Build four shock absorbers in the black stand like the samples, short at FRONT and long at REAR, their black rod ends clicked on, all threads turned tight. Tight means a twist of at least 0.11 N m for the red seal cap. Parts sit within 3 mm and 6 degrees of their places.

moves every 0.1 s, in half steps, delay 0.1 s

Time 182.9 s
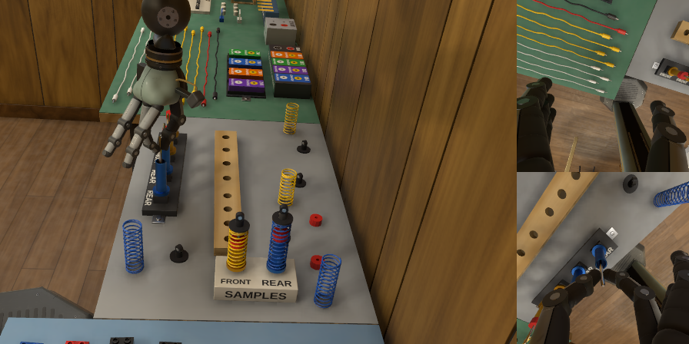C533 R467624455495600493437491423001t500489645i523590638m500507647r477594636e469518396 L447592569500600500527500404126t500576645i523426647m500426647r477426647e385502604

R498508500
hold
hold
hold
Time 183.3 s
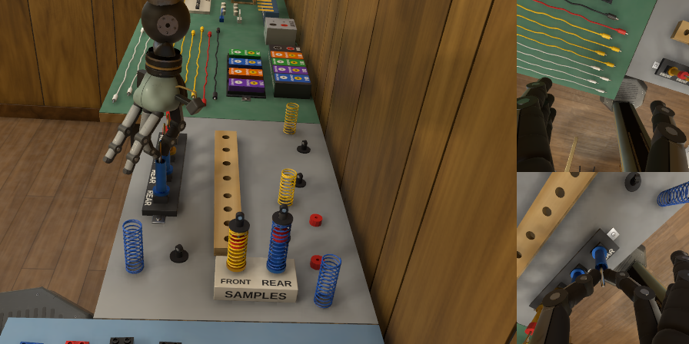C533 R467626455495600493437491423001t500489645i523590638m500507647r477594636e469520396 L447592569500600500527500404126t500576645i523426647m500426647r477426647e385502604

Rt500502499m500497499r500501499
R498502498t500499500m500499500r500501500
R498500498m500501500
Rt500499500r500501499
Rt500499500m500501500
R498494498t500498500m500502500r500498501
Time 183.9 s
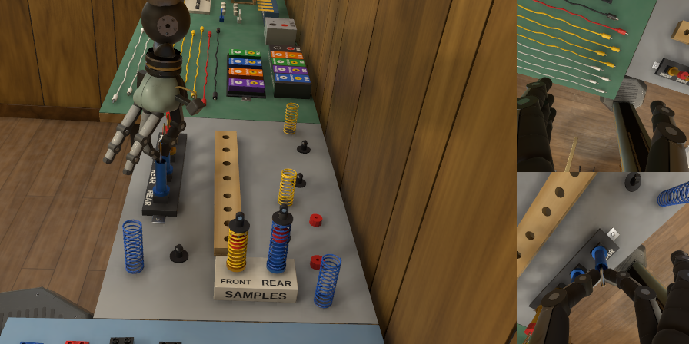C533 R467626455495600493437491423004t500487645i523590638m500509647r477594636e469520396 L447592569500600500527500404126t500576645i523426647m500426647r477426647e385502604

R498480498t500495500i500501500m500505500r500499501
R498464498t500492500i500506496m500509500r500505497
R498458500t500490500i500509494m500511500r500507494e488470497
R498460500i500509493r500507494
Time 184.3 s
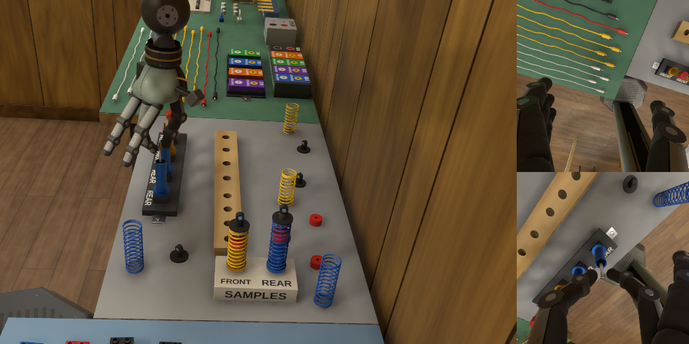C533 R467620455495600493437492423018t500481645i523595635m500516647r477597634e468516395 L447592568500600500527500404126t500576645i523426647m500426647r477426647e385502604

R498474498t500496499m500505499
Ri500503497
R500498498i500504496
Ri500503498m500501500r500504496
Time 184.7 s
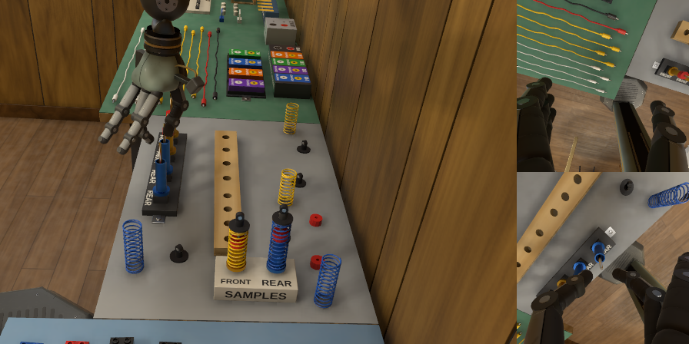C533 R467617455495600493437491423026t500477645i523599633m500521646r477599632e467514394 L447592569500600500527500404126t500576645i523426647m500426647r477426647e385502604

Rt500499501i500504497
Rt500492503i500499500m500508502r500499500
Rt500475506i500489508m500525505r500491507
Rt500462503i500479513m500539503r500483511
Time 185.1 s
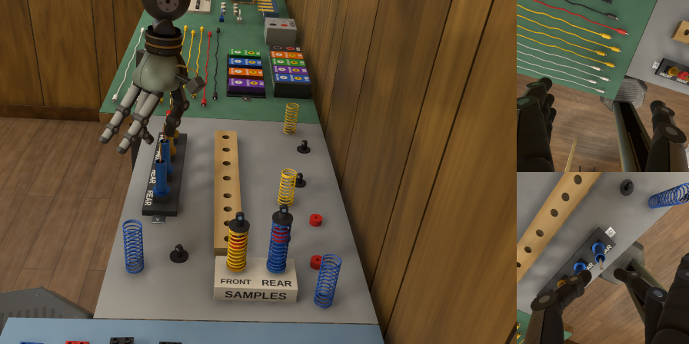C533 R467617455495600493437491423041t500470647i523596635m500529649r477595635e467514394 L447592569500600500527500404126t500576645i523426647m500426647r477426647e385502604

Rt500458499i500483510m500540499r500480511
Rt500469496i500490505m500531496r500485507
Rt500478495i500498500m500518496r500493502
Rr500500498
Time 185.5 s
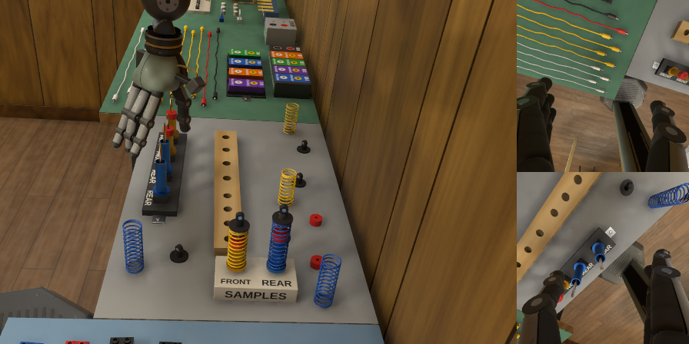C533 R467617455495600493437491423122t500431647i523574648m500571648r477571650e467514394 L447592569500600500527500404126t500576645i523426647m500426647r477426647e385502604

Ri500504497r500503497
R498496500500502500500t500499499i500499498m500500499r500501497
R500482498500508500500t500504499i500496498m500496499r500497498
R504464498500514500500t500507500i500492498m500492500r500493499
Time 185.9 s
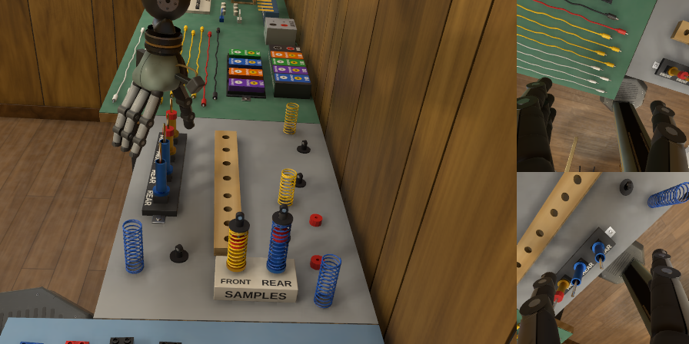C533 R467616455495600493435491425126t500427646i523570649m500571647r477571647e466513394 L447592569500600500527500404126t500576645i523426647m500426647r477426647e385502604

R514442497502526500500t500509500i500492498m500490500r500491500
R528426495500538500500t500510500i500492499m500490500r500490500e475458485
R554424492500552500500t500509499i500491499m500489499r500489499e472450491
R576430493500564500500t500507499i500490499m500489499r500489499e480466497
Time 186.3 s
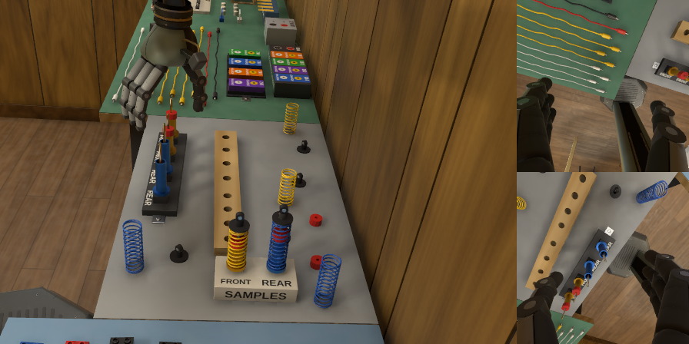C533 R474601455493600495417492445103t500438646i523560647m500559647r477559647e461505390 L446592568500600500527500404126t500576645i523426647m500426647r477426647e385502604

R590444490500572500500t500506500i500489500m500489500r500490500e486472507
R596462488500576498500t500506500i500489500m500489500r500490500e495480518
R594482488500574498500t500507499i500489500m500489500r500489500e507500522
R592496490500574498500t500508499i500488500m500488500r500488500
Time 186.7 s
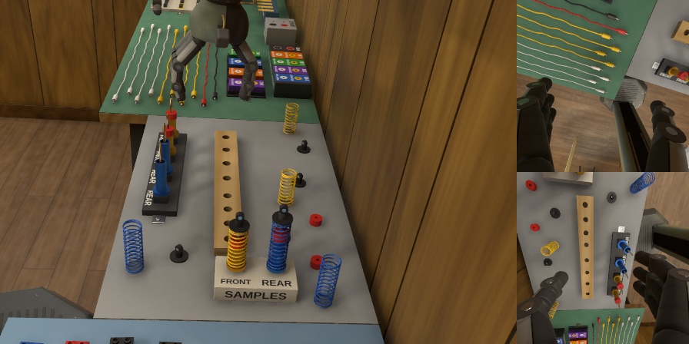C533 R492593453492600499401492491086t500443645i523549647m500547646r477548647e459501391 L447592569500600500527500404126t500576645i523426647m500426647r477426647e385502604

R586508490498574498500t500509499i500488500m500488500r500488500
R586518488498574496500t500509500i500488500m500490500r500489500
R580530490500574496500t500510500i500495500m500495500r500495500
R576538491500574498500t500510500i500495500m500496500r500496500
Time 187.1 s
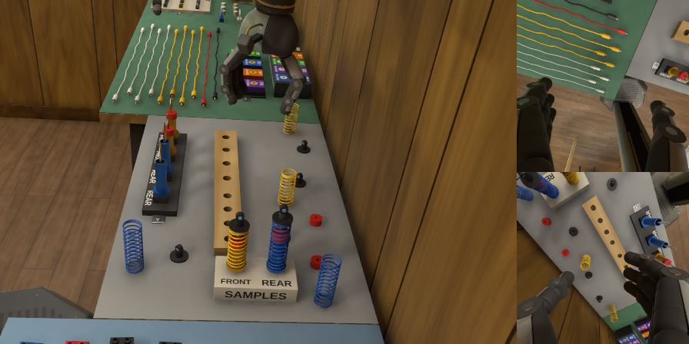C533 R511595451494600503411493545065t500452645i523535647m500535646r477535647e464506396 L447592569500600500527500404126t500576645i523426647m500426647r477426647e384502604

R572548491498574498500t500510500m500498500
R568556493498574498500t500502500i500499500m500499500r500499500e528548533
R560566493500574498500t500503500i500497500m500497500r500497500e525552529
R552574494500574496500t500501500i500499500m500499500r500499500
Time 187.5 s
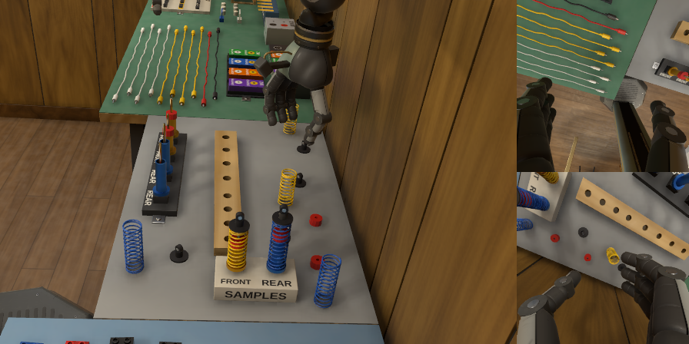C533 R528609449496600505455494589054t500460645i523532647m500532646r477533647e471519403 L447592569500600500527500404126t500576645i523426647m500426647r477426647e384502604

R546588494498576496500t500505500
R540594494498574498500t500505500
R528596497500564498500t500501500
R518592497500554498500t500503500i500499500m500499500r500498500
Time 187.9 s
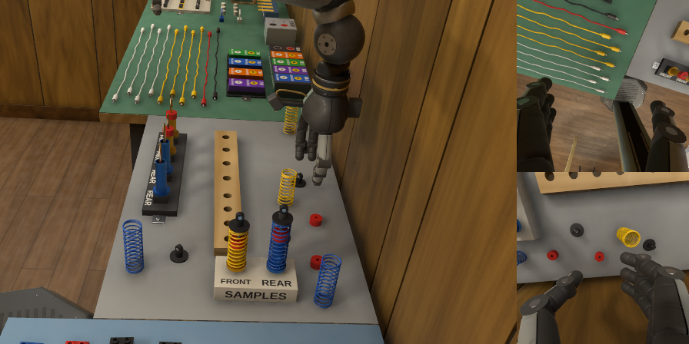C533 R538629448500600505507495600050t500464645i523532647m500531646r477532647e475535408 L447592569500600500527500404126t500576645i523426647m500426647r477426647e384502604

R508576498500540498500i500501500m500501500r500501500
R502560500500528498500r500501500
R498542500500520500500i500501500m500501500r500501500
R498528498500512500500
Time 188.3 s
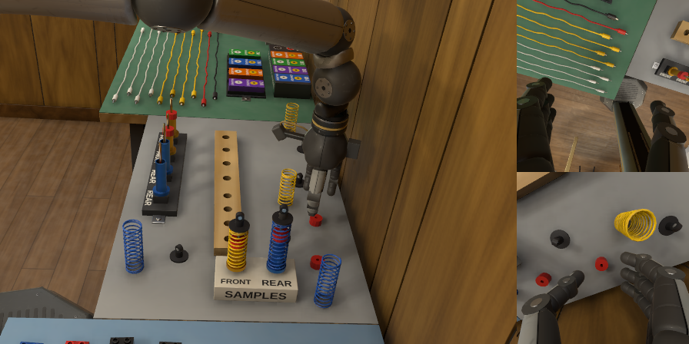C533 R539643448501600504531496595049t500466645i523532647m500532646r477532647e476545411 L447592568500600500527500404126t500576645i523426647m500426647r477426647e384502604

R498514498500506498500
hold
hold
hold
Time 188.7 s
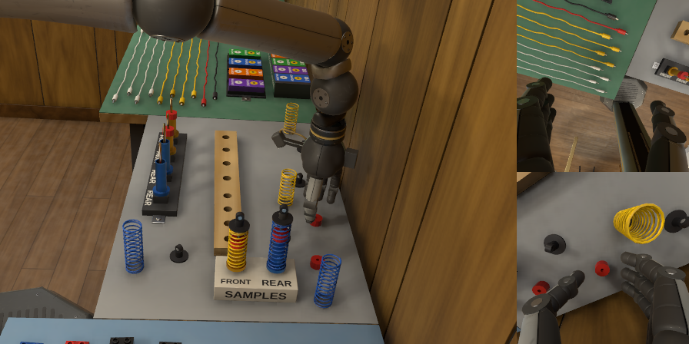C533 R539645448502600504533496594048t500466645i523532647m500532646r477532647e476546411 L447592568500600500527500404126t500576645i523426647m500426647r477426647e384502604

hold
R498508500t500502500i500498500m500498500r500498500
R498518502t500505500i500495500m500495500r500495500
R496524502
R496524500t500505500i500495500m500495500r500495500
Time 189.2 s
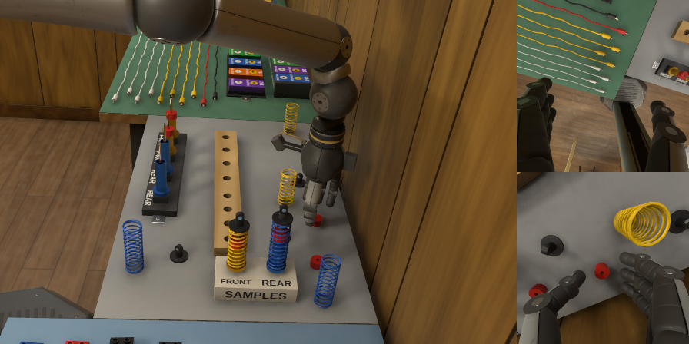C533 R539648448502600504533496594044t500468645i523530647m500529647r477530647e477548412 L447592569500600500527500404126t500576645i523426647m500426647r477426647e384502604

R498518500t500505500i500495500m500495500r500495500
R498512498t500505500i500495500m500495500r500495500
R498506498t500505500i500495500m500495500r500495500
R498502498t500505500i500495500m500495500r500495500
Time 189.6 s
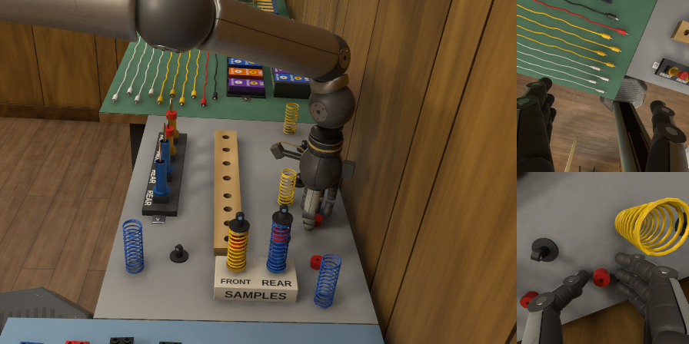C533 R539652448502600504533496594033t500473645i523524647m500524646r477524647e477550413 L447592569500600500527500404126t500576645i523426647m500426647r477426647e384502604

Rt500505500i500495500m500495500r500495500
Rt500505500i500495500m500495500r500495500
Rt500505500i500495500m500495500r500495500
Rt500505500i500495500m500495500r500495500
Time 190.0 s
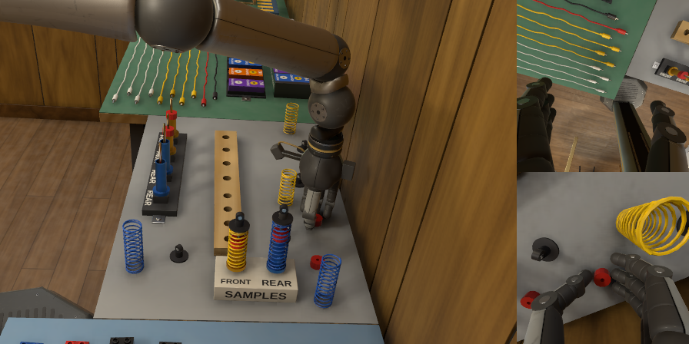C533 R539652448502600504533496594022t500478645i523518647m500518646r477518647e477551414 L447592568500600500527500404126t500576645i523426647m500426647r477426647e384502604

Rt500505500i500495500m500495500r500495500
Rt500505500i500495500m500495500r500495500
Rt500501500i500495500m500500499r500495500
R496500500i500495500m500501500r500495500
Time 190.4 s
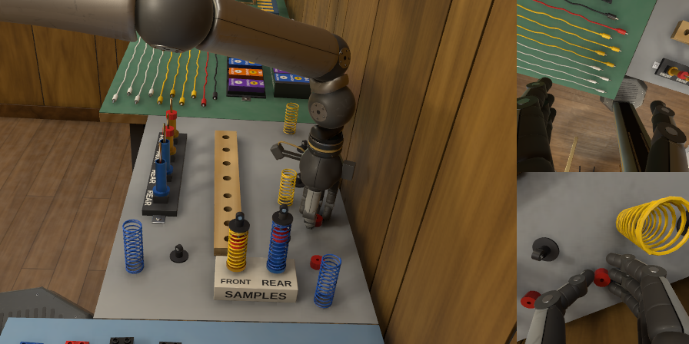C533 R539652448502600504533496594017t500480645i523512647m500515647r477512647e477550414 L447592568500600500527500404126t500576645i523426647m500426647r477426647e384502604

R496486500502496500500i500495500r500495500
R496470500502490500500i500495500r500495500
R496446498500476500500i500495500m500499500r500495500
R492430500500458500500t500504499i500499499m500497499r500499499
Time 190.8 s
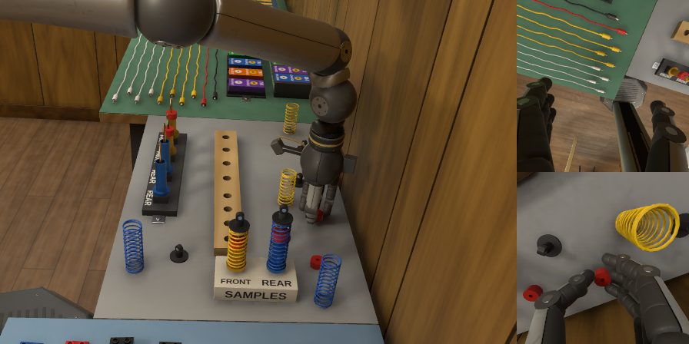C533 R539648448502600504528496596019t500480645i523507647m500516647r477508647e477549412 L447592569500600500527500404126t500576645i523426647m500426647r477426647e384502604

R488412503500436500500t500509497i500498498m500495498r500498498
R482404503500418500500t500512496i500497498m500494498r500496498
R474406505500410500500t500512496m500493498r500495498e490422498
R466416506500406502500t500510496r500495498
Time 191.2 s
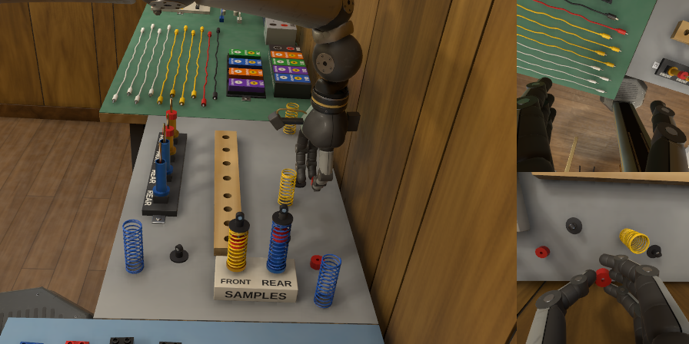C533 R536627449499600505469496595015t500483644i523504645m500516647r477507646e475531409 L447592569500600500527500404126t500576645i523426647m500426647r477426647e384502604

R460422508500404502500t500510496i500498499m500490497r500494497
R454432510500404500500i500498499
R447442512500404500500r500494498
R443450515500404500500e484458495
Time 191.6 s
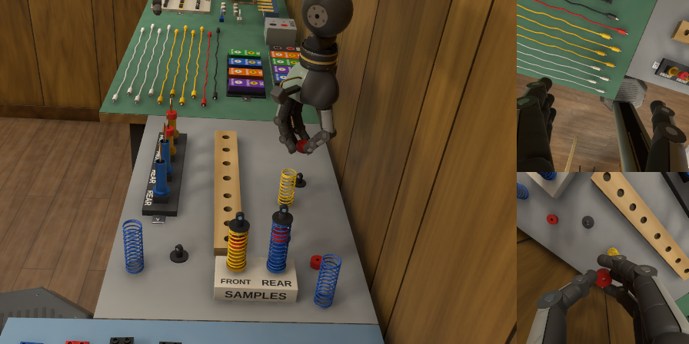C533 R528613451497600503418496558015t500484644i523502644m500516647r477506646e472520407 L447592569500600500527500404126t500576645i523426647m500426647r477426647e384502604

R439458515500404500500
R437464515500404500500
R431472517500404502500
R429480519500406502500
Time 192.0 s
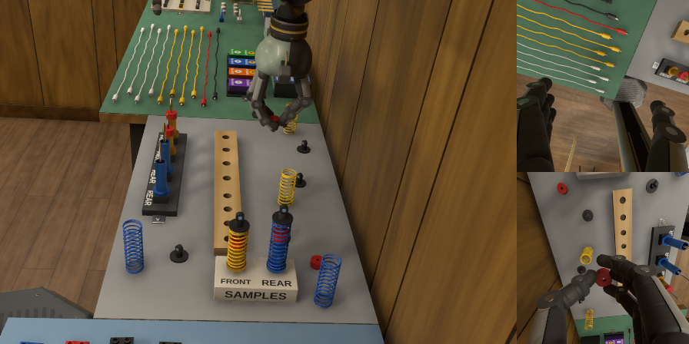C533 R513604455496600499402496480015t500484644i523502644m500516647r477506646e466508404 L447592568500600500527500404126t500576645i523426647m500426647r477426647e384502604

R427486519500404500500e490482492
R425492519500404500500
R421500518500404502500
R417506520500404502500
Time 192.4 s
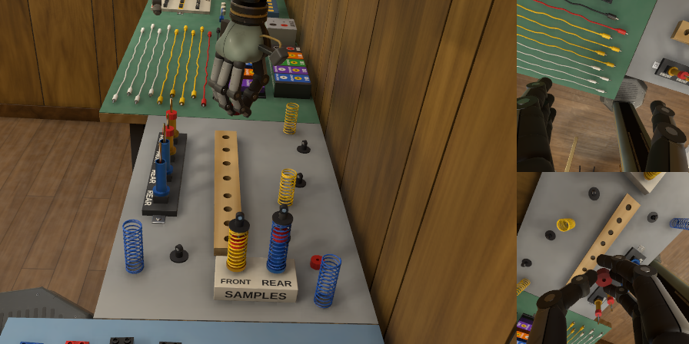C533 R497603460497600496440495420015t500484644i523502644m500516647r477506646e464503402 L447592569500600500527500404126t500576645i523426647m500426647r477426647e384502604

R413512522502406500500
R413518522502408500500t500509497m500489496e493484512
R419524520500418502500e497488520
R429528517500434502500e503496522
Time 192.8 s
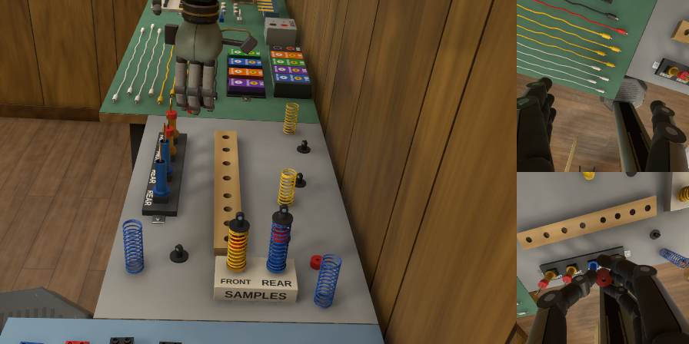C533 R481606464500600495496495400015t500484644i523502644m500516647r477506646e462500403 L447592569500600500527500404126t500576645i523426647m500426647r477426647e385502604

R443528515502450502500
R458526508502464500500
R472522503500476500500
R484518501500486500500
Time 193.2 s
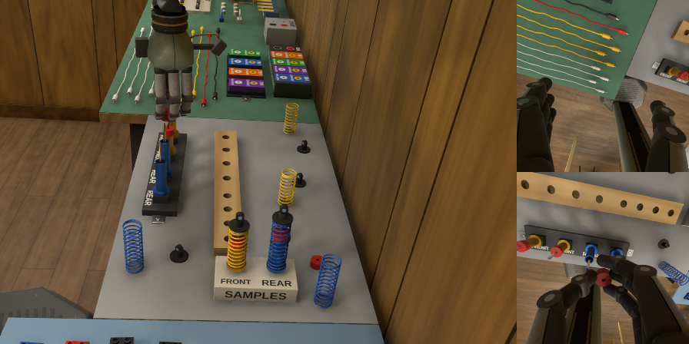C533 R469613467501600495532495405015t500484645i523502644m500516647r477506646e463500408 L447592569500600500527500404126t500576645i523426647m500426647r477426647e385502604

R492510500
R496504500500498502500
hold
hold
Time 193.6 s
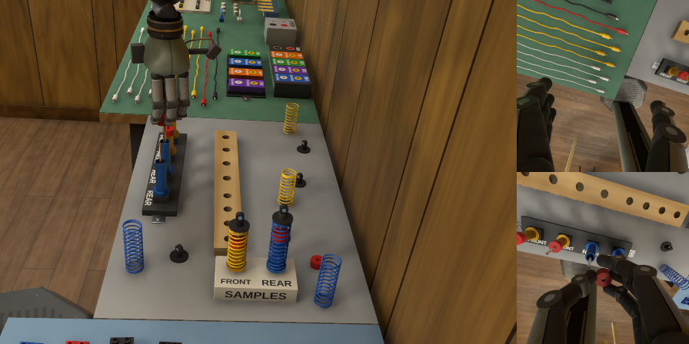C533 R468614468501600495535495407015t500484645i523502644m500516647r477506646e464501409 L447592569500600500527500404126t500576645i523426647m500426647r477426647e385502604

hold
R498502504
R497506512498500498500
R497508516
R497510518496500500500
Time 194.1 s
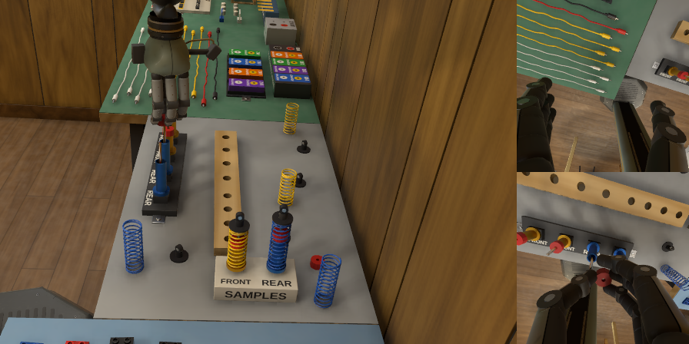C533 R468615469501600495535495407015t500484645i523502644m500516647r477506646e464502411 L447592568500600500527500404126t500576645i523426647m500426647r477426647e385502604

R497510516
R499508512498500500500
R498508506
R498508502
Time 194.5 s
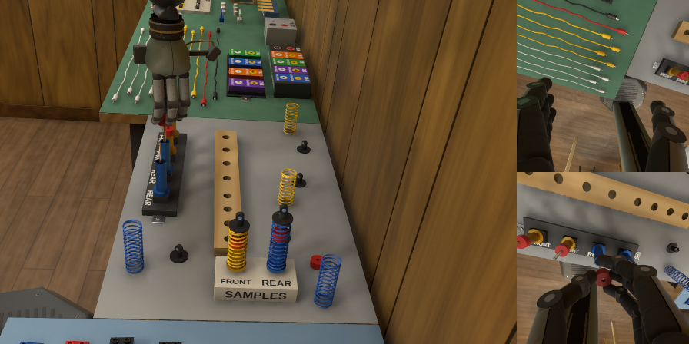C533 R468617473501600492535493407015t500484645i523502644m500516647r477506646e466503417 L447592569500600500527500404126t500576645i523426647m500426647r477426647e385502604

R498508500500500498500
R498508500r500496498
R498508498
R498508498
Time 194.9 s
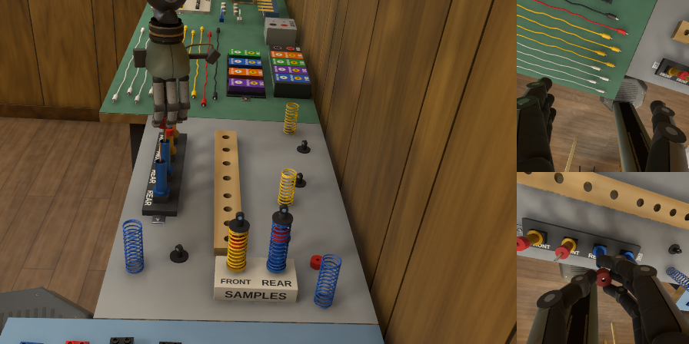C533 R468620474502600492535492407015t500484645i523502644m500516647r477506646e466505419 L447592569500600500527500404126t500576645i523426647m500426647r477426647e385502604

hold
hold
hold
hold
R498508498m500488495
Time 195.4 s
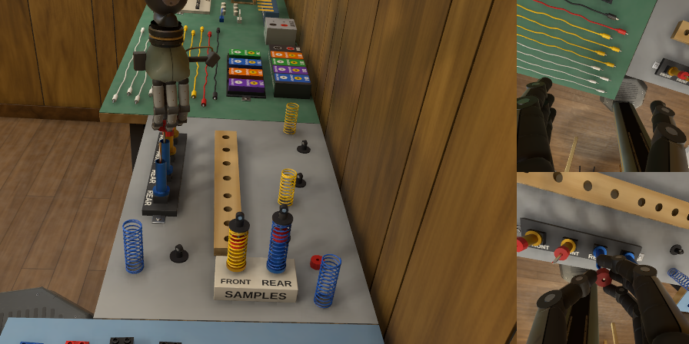C533 R468621474502600492535492407015t500484645i523502644m500516647r477506646e467505419 L447592569500600500527500404126t500576645i523426647m500426647r477426647e385502604

R498518498
R500524498
R500524498t500508497i500501500m500490496r500497499
R498522498t500506498i500502501m500491497r500498500
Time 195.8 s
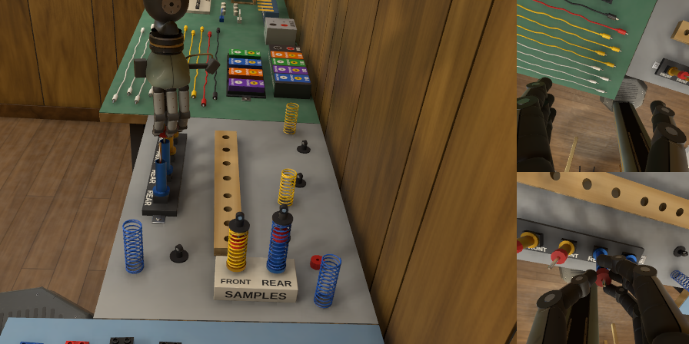C533 R468625474502600492535492407014t500483645i523502644m500515647r477506646e468508420 L447592569500600500527500404126t500576645i523426647m500426647r477426647e385502604

R496518498
R498512498i500501501
R498508498r500497499
Rt500508498i500499500
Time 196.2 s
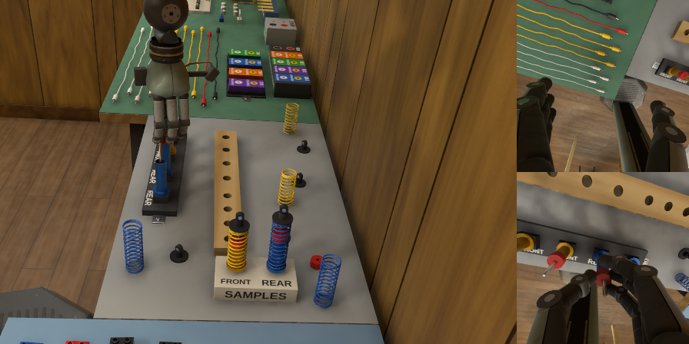C533 R468628474502600492535492407015t500483645i523503645m500515646r477506647e469510421 L446592569500600500527500404126t500576645i523426647m500426647r477426647e385502604

Rt500509497m500490497r500496498
Rt500510496i500498499m500489496
R500504498
R500504496502504500500e500500502
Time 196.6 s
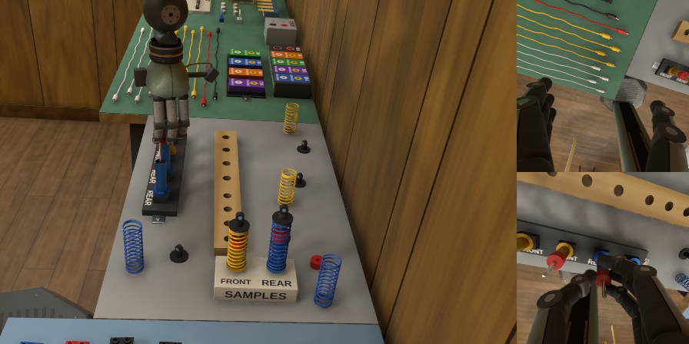C533 R468628474502600492535492407015t500483645i523502644m500515646r477506646e469510421 L447592569500600500527500404126t500576645i523426647m500426647r477426647e385502604

R500502496502518500500
R500502494500538500500
R500502492500570500500
R502502490500594500500
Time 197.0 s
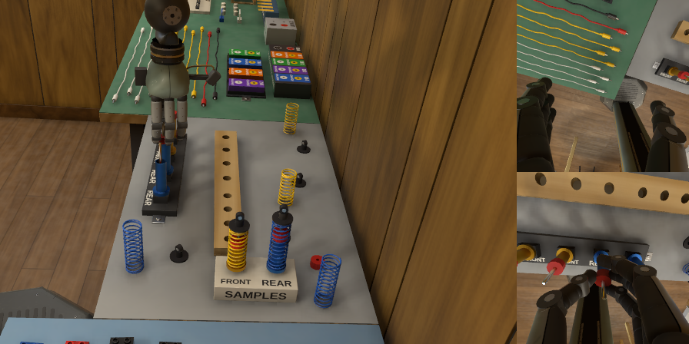C533 R468628473500600492506492401015t500483645i523501644m500515646r477505646e470512419 L446592569500600500527500404126t500576645i523426647m500426647r477426647e385502604

R500502490500604500500
R497500488500610500500e507524470
R495500488500610500500e505522468
R494500490500608500500e505524468
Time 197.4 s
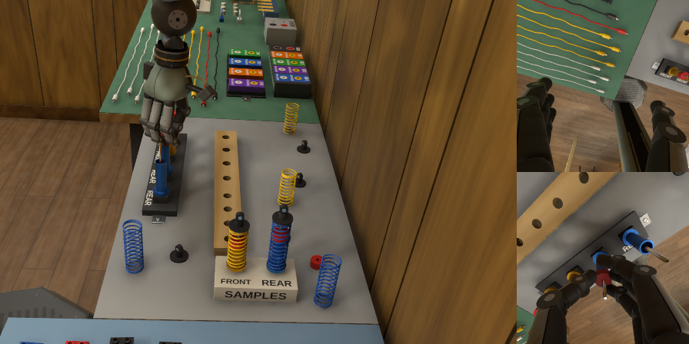C533 R468629472495600495442493419014t500483645i523501644m500515646r477506646e471516414 L447592569500600500527500404126t500576645i523426647m500426647r477426647e385502604

R492500490498610502500e505524468
R492500492498608502500
R492500494500608500500
R490500494500608500500
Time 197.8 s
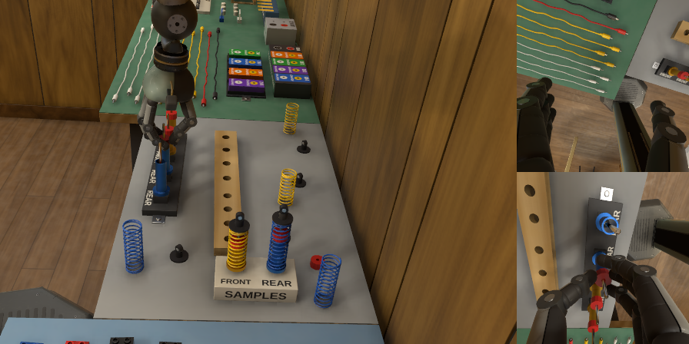C533 R467629471493600501400493497014t500483644i523501644m500515646r477506646e472522405 L447592569500600500527500404126t500576645i523426647m500426647r477426647e384502604

R490500496498606500500e501518480
R490500498498606500500e501516486
R490500502500608500500e501518486
R490500502500608502500e502518490
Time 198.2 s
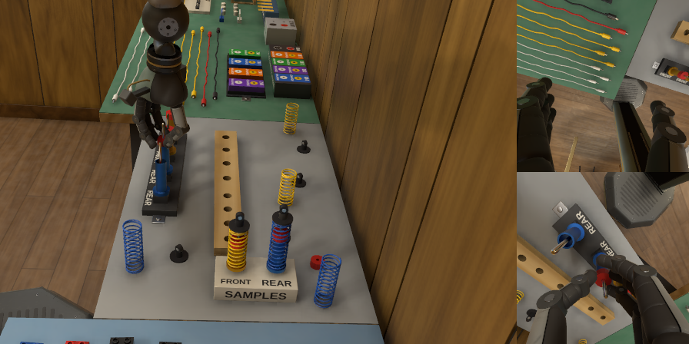C533 R465629471496600506428493569014t500483644i523501644m500515646r477506646e472526400 L447592569500600500527500404126t500576645i523426647m500426647r477426647e385502604

R492500504500608502500e502512500
R492500504500608502500
R494500506500606502500
R496500506498608502500
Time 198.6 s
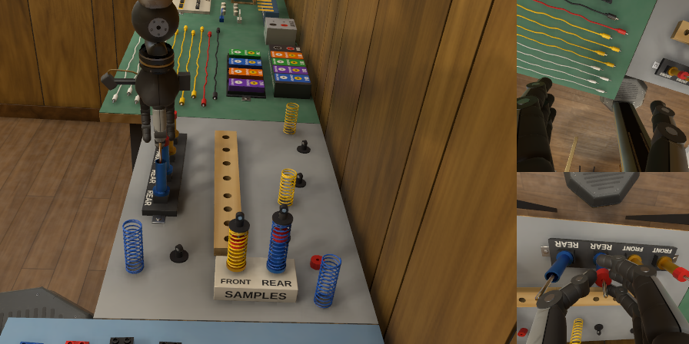C533 R464629472500600508489492599014t500483645i523501644m500515646r477506646e473528399 L447592569500600500527500404126t500576645i523426647m500426647r477426647e385502604

R498500506498610500500e507508524
R498500506500606500500
R498500506500588500500
R500500504500566502500
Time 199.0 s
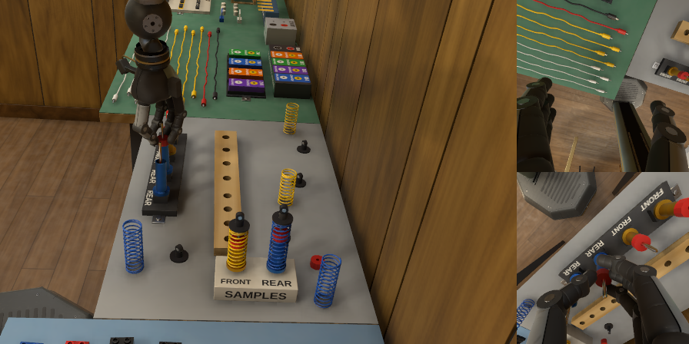C533 R464629474506600505567492573014t500483645i523501644m500515646r477506646e474531404 L447592569500600500527500404126t500576645i523426647m500426647r477426647e385502604

R500500502500536500500e503500512
R498500500500512500500
hold
hold
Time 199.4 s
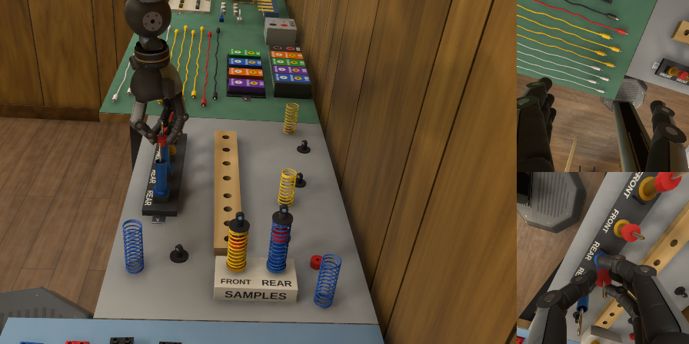C533 R465629474507600503579493561014t500483644i523501644m500515646r477506646e474530406 L447592569500600500527500404126t500576645i523426647m500426647r477426647e385502604

R498502498t500505498m500494498r500499499
Rt500501500m500499500r500499500
Rt500499500i500501500m500501500r500501500
R498500498t500499500
R498500498500492500500t500499500i500502500m500501500r500502500
R498500496500478500500t500499500i500502500m500501500
R498500492502442500500t500495500i500506501m500505500r500507501
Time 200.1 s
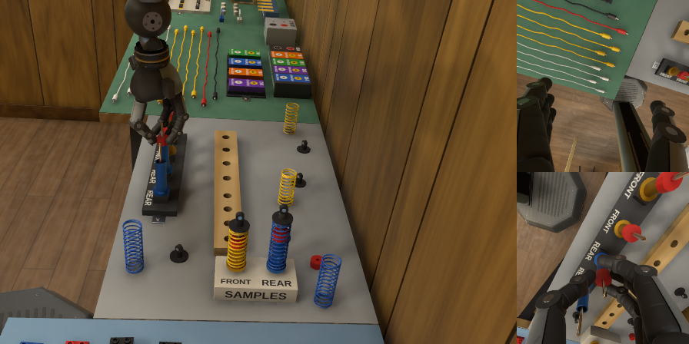C533 R465629474507600503576493565018t500481645i523503644m500518647r477507646e474531405 L447592569500600500527500404126t500576645i523426647m500426647r477426647e385502604

R495500488502404502500t500490500i500515502m500509500r500516501e493492474
R497498486500386500500t500488499i500519502m500511499r500520500
R499496486500382500500t500494500m500506500r500512500
R501498488500382500500t500499500m500501500r500505500e495494484
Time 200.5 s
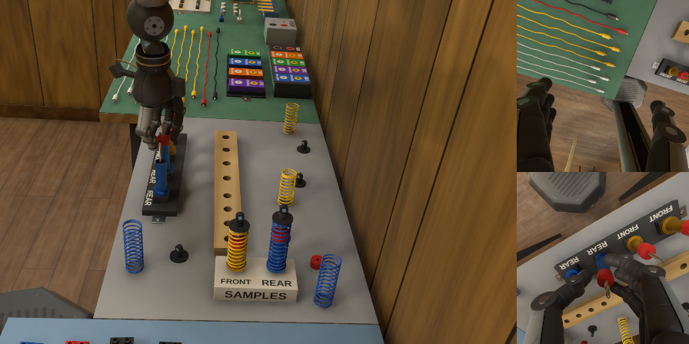C533 R464629472502600507515493599036t500473645i523517646m500526646r477522646e473529400 L447592569500600500527500404126t500576645i523426647m500426647r477426647e385502604

R504500490500384500500t500502500i500504500m500497500e496486496
R506500490500382500500t500503500e496482504
R508498492500382498500t500502500i500501500e498484508
R508498494500382498500e501484514
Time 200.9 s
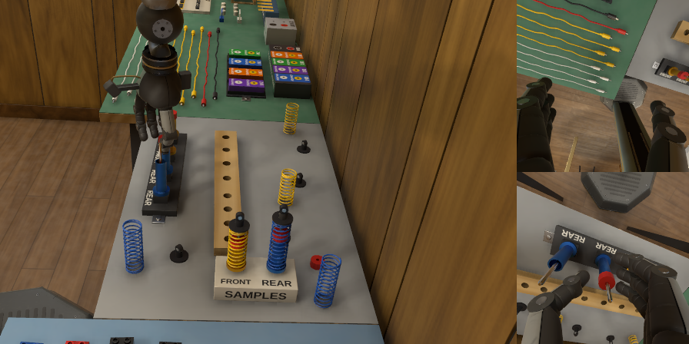C533 R465629470497600506444493582035t500473645i523523646m500525647r477524646e472526400 L447592569500600500527500404126t500576645i523426647m500426647r477426647e384502604

R508498496500384500500m500499500e501482522
R508500498500382500500e501480524
R508500500502384498500e499480528
R506500502502384498500e499480530
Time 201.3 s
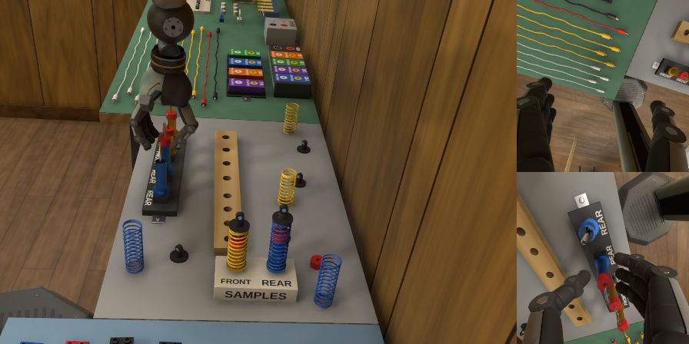C533 R467629469494600501401493508032t500474645i523523646m500524646r477524646e472522403 L447592569500600500527500404126t500576645i523426647m500426647r477426647e385502604

R506498502500382498500
R504498504500382498500
R502498506502384500500e495478532
R500498506502384500500
